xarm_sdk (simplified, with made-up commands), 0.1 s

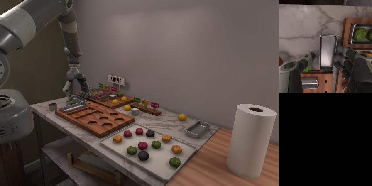R 492 454 42, 0 0 -100, 99 12 0, 63, tips 0 -45 176, 30 43 178, 0 42 178, -30 42 178. Base. Camera 85 -621 392, 63 73 -28, 76 -65 3
arm.set_servo_cartesian([492.0, 454.3, 41.9, 179.7, 0.0, 97.1])
arm.set_gripper_position(354)
arm.move_thumb(0.0, -44.6, 175.9)
arm.move_index(30.3, 42.7, 178.2)
arm.move_middle(0.0, 42.2, 177.9)
arm.move_ring(-30.3, 42.4, 177.6)
base.move(0.0, 0.0, 0.0)

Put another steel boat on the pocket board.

arm.set_servo_cartesian([483.2, 453.4, 41.6, 179.7, -0.1, 97.2])
arm.set_gripper_position(357)
arm.move_thumb(0.0, -45.0, 175.4)
arm.move_index(30.3, 42.2, 177.9)
arm.move_middle(0.0, 42.3, 177.9)
arm.move_ring(-30.3, 41.8, 177.7)
base.move(0.2, 0.0, 0.0)
